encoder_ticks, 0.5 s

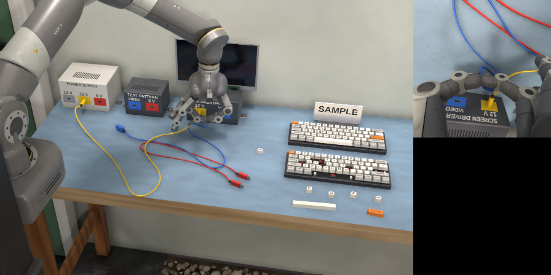R joints 8 58 -37 81 -123 -66 40, 604 -322 892, -3 3 -100, -23 97 4, 0, tips 0 -11 156, 30 96 176, 0 4 159, -30 106 171. Torso joints 814. Camera -733 -652 1822, 79 20 -58, 24 -97 0
2135,2712,1627,2970,645,1297,2506,0,0,-11,156,30,96,176,0,4,159,-30,106,171,814

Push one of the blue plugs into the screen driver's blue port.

2182,2790,1624,2876,676,1273,2612,0,0,-9,156,30,111,167,0,-1,157,-30,117,164,814
